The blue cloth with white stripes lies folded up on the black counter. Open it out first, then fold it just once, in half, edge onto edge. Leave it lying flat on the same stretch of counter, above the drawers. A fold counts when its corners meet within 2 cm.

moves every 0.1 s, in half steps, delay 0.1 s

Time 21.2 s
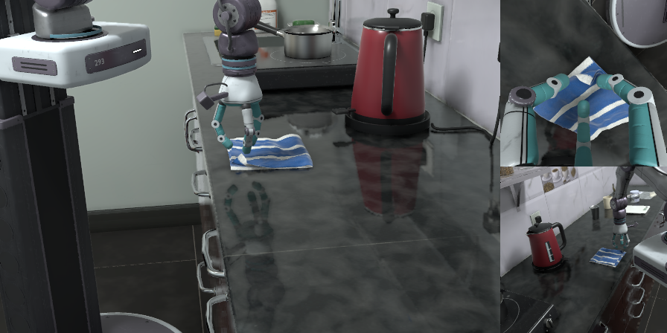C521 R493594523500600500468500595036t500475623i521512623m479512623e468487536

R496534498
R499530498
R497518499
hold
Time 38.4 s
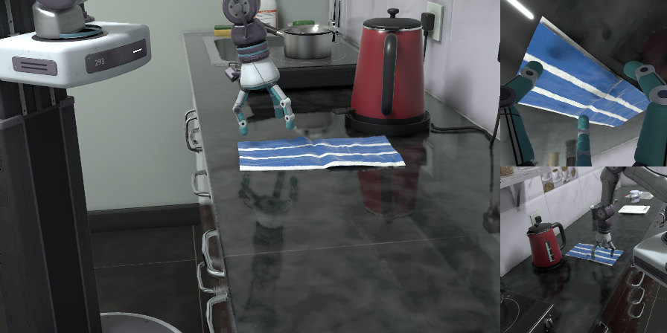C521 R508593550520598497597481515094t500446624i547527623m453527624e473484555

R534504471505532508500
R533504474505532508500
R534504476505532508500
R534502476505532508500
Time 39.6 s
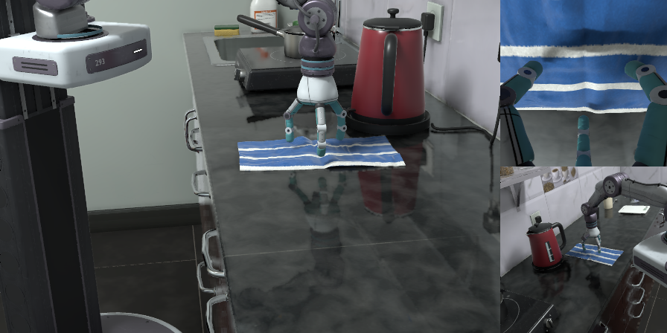C521 R529599536500600500588500452095t500446623i547527623m453527623e482509547

R499526498500500500500
R499516498
hold
hold
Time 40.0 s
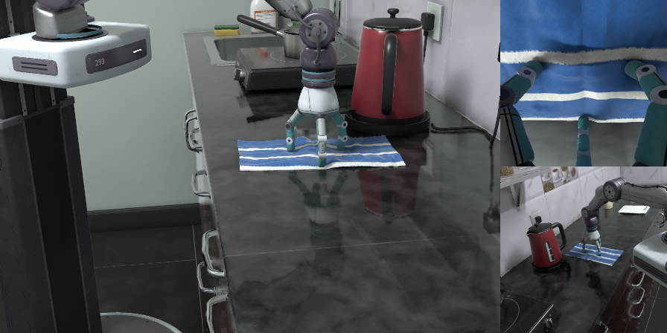C521 R529603535499600500588501452095t500446623i547527623m453527623e483514547

R492502498499488498500
R486504497499476498500
R481504496500466500500t500499500
R480504494500464500500
R480504494500462500500
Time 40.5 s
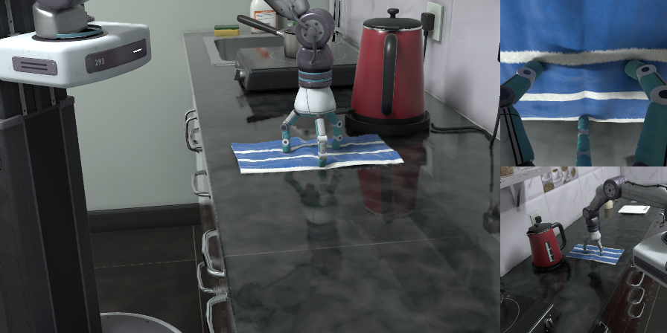C521 R527603535500600500594500465096t500446623i547527623m453527623e482511546

R480504494500462500500
R480504494500462500500
R478504495499462498500
R478504495500462500500
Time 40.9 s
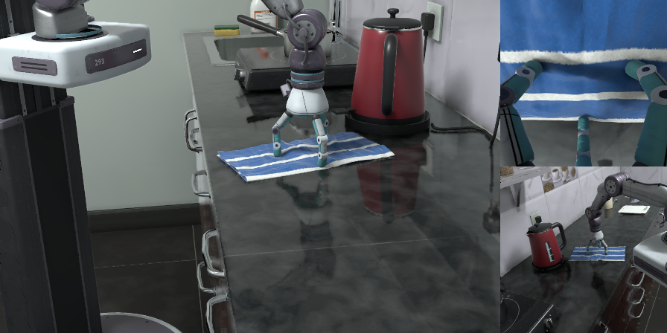C521 R523603534500600500600500491096t500445623i548527623m453527623e482508545

R478504495500462500500t500499499
R478504495500462500500
R477504493500462500500
R474504493500462500500t500499500
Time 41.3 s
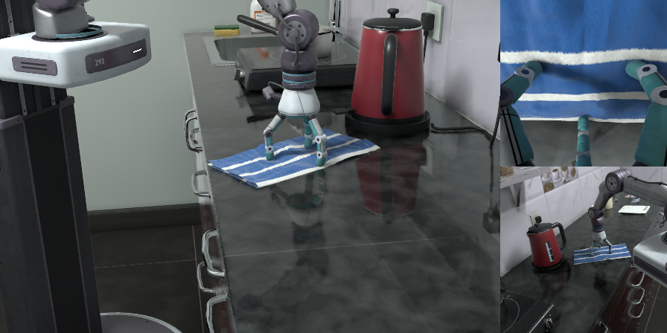C521 R520603533500600500599500517097t500445623i548528623m452528623e481505545

R472502494500462500500
R472502494500462500500t500500501
R471504492500462500500i498499501
R467504493500462500500
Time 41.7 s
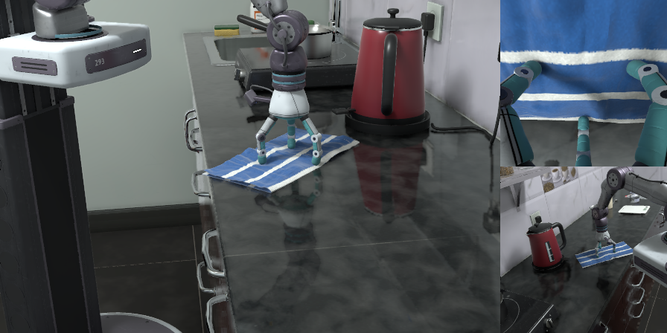C521 R514603532500600500589500545097t500445623i548528623m452527623e479501543

R464504492500462500500m500500499
R463504490500464500500
R460504490500464500500m500500499
R459504491500462500500i497498501m500500501
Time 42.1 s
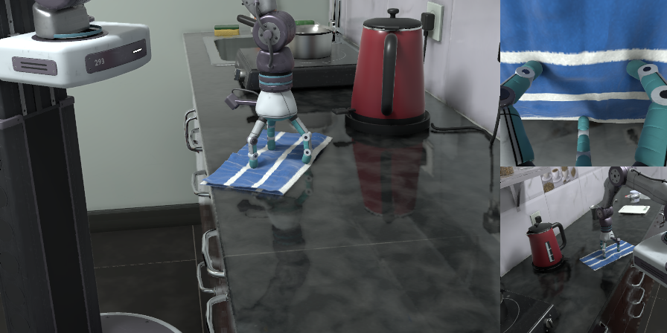C521 R509603531500600500577500564097t500445623i549528623m453527623e477499542

R459504491500462500500m500500501
R458504489500462500500
R459504488500462500500t500499500
R463504490500466500500
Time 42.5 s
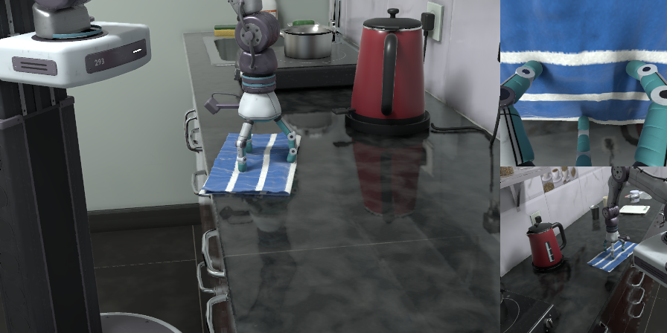C521 R501603529500600500557500582097t500445623i548528623m452528623e475496539

R470504493499472498500
R481504496499482498500
R489504498
hold
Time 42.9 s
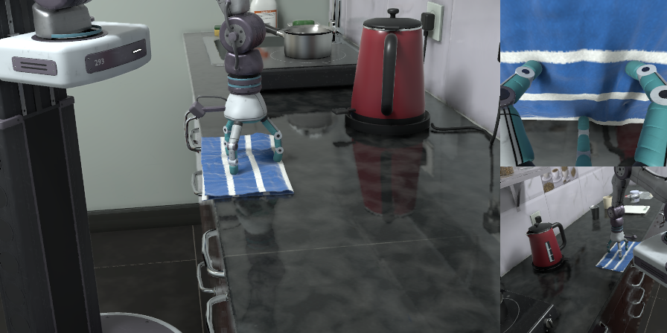C521 R495603528500600500541500591096t500445623i547527623m452528623e473494537

R496504498
R496500498t500505500i493496501m505497500
R496480493t500512500i489494500m510494500
R494460487498498497500m510494500
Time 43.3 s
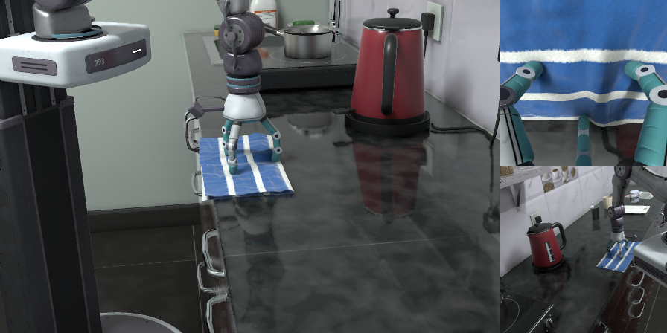C521 R495603528499600500540500592091t500447623i545526623m455526623e473493537

R486462466496494490500t500508500i490494500m510494500
R476476447493492488500t500504500i490494500m510494500
R470488434490490485500t500504500i496498500m509495500
R471492431488490484500t500505500i496497500m504497500
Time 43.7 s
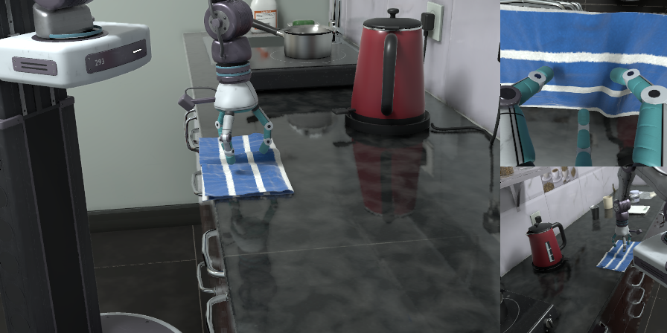C521 R492596520506600497536501593065t500458623i532519623m467519623e468487534

R471494431486490485500t500502500i499499500m501500500
R468494430485490488500t500509499i487492497m512493497
R468494430484490489500t500505500i498499500m502499500
R470494429482490490500t500502500i499499500m501499500
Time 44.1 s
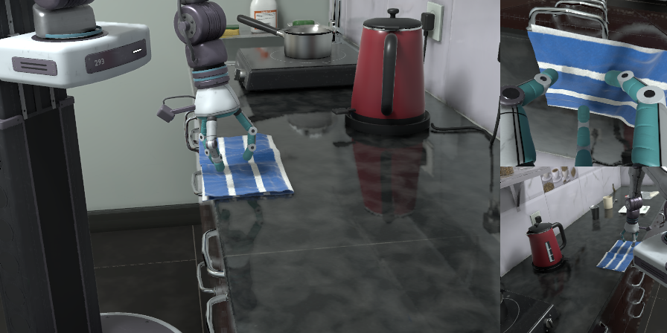C521 R486595504517597486529509595047t500466623i525514622m475514622e461485525

R468494430480492491500t500501500i504502501m496502501
R468496430480492491500
R471502440477494491500
R478512450476496489500
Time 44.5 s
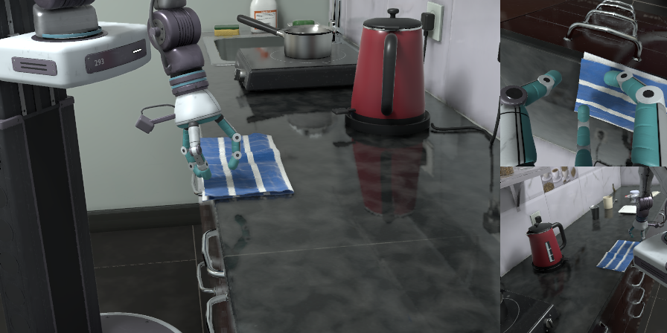C521 R481595490525593473524521595052t500467623i528516623m472516623e455486518

R484520467478498488500
R490522485483500487500
R496514493489500490500
R496504498495500496500
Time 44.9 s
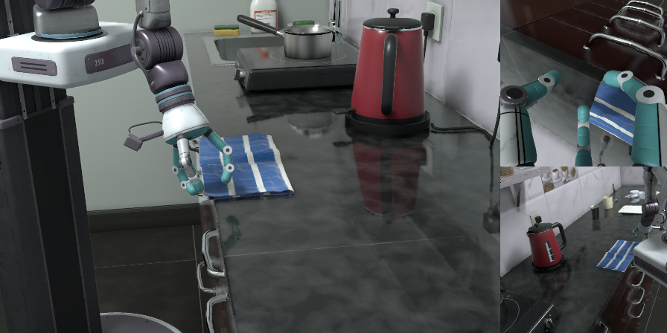C521 R479598486532587462525531592052t500467623i528516623m472516623e455492514

R497500499
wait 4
R498500501
hold
hold
hold
R507500503
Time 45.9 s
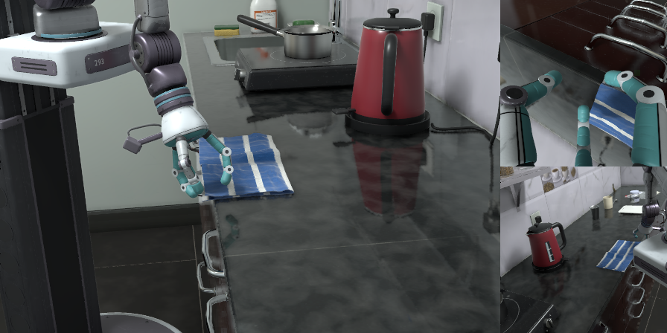C521 R479598486532587462525531592052t500467623i528516623m472516623e455492514

R510502505502500499500
R509508504
R506514501
R503516501
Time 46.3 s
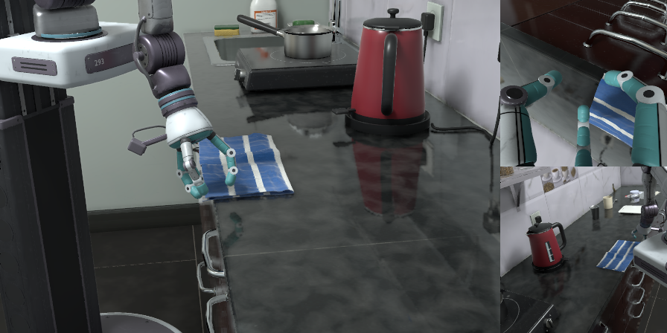C521 R481600486533587463525530592052t500467623i528516623m472516623e457493514

R503514501
R507508500499500498500
R508502502
R507494503502500499500
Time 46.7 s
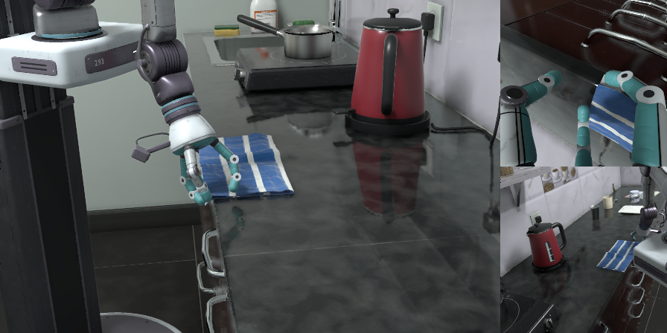C521 R482602486534586463525530592052t500467623i528516623m472516623e457495514

R503488501
R500490500
hold
hold
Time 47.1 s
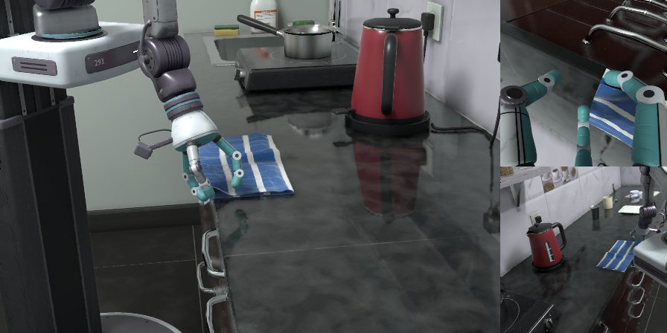C521 R483601487534587463525529592052t500467623i528516623m472516623e458494515

hold
R502494499508502505500
R507492500515506509500t500505500i496498500m504497500
R510496501521508515500
R509502504525508517500t500505500i496497500
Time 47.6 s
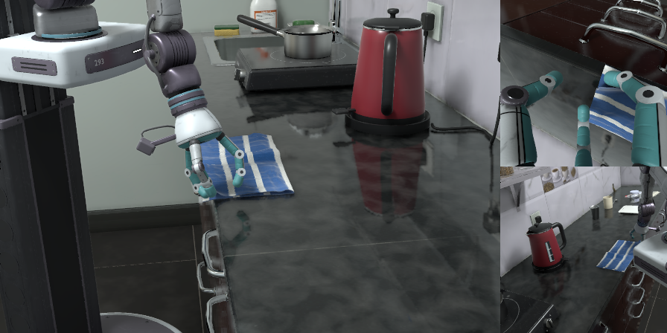C521 R484600487529591469527524593048t500469623i527515623m473515623e457493516

R509504504526508519500t500503499i496498499m504498499
R508504505524508520500t500510497i487493495m513493495
R508504505523508518500t500504499i495497499m505497499
R507504507522506519500t500508498i490494497m510494497
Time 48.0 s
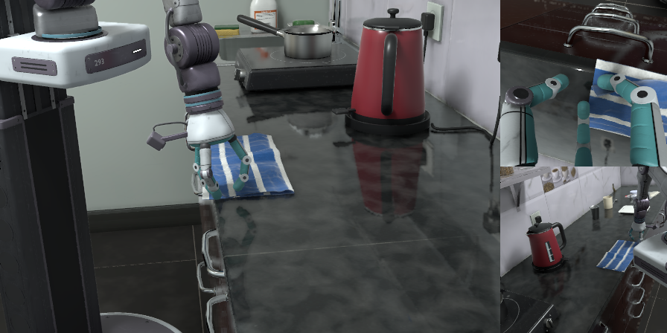C521 R486601488515598485530510595030t500477621i518511621m482511621e459494516

R505502504515504512500t500495502i506504503m494504503
hold
hold
hold
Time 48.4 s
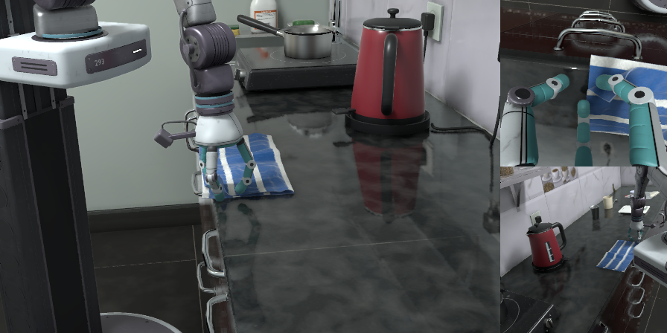C521 R487601489507599493532505595036t500474623i521512623m479512623e460497516

hold
hold
R495498503501486502500t500505500i495497500m505497500
R491500508500470504500
R489500509502464506500t500505500i495497500m505497500
